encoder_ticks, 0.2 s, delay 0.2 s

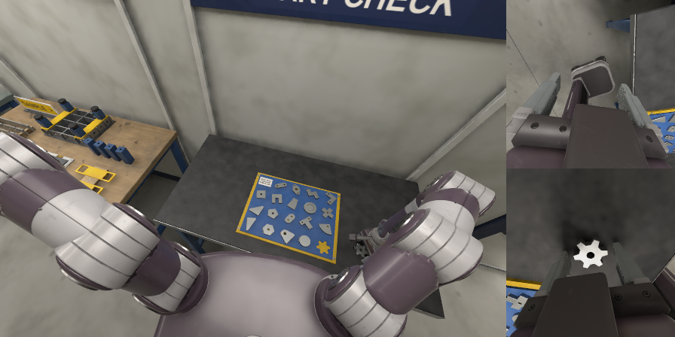R joints 43 51 36 93 -37 0 71, 296 -407 20, 0 0 -100, -97 -23 0, 71. L joints 68 10 42 109 0 18 -11, 168 460 195, 0 0 -100, 84 -54 0, 94. Torso joints 867. Base. Camera 15 9 885, 59 8 -80, 13 -99 0
2534,2629,2456,3103,1630,2049,2856,71,2826,2164,2530,3293,2043,2250,1926,94,867,0,0,2048

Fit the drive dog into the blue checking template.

2536,2632,2456,3099,1629,2049,2855,45,2825,2164,2531,3293,2043,2250,1926,94,867,0,0,2048
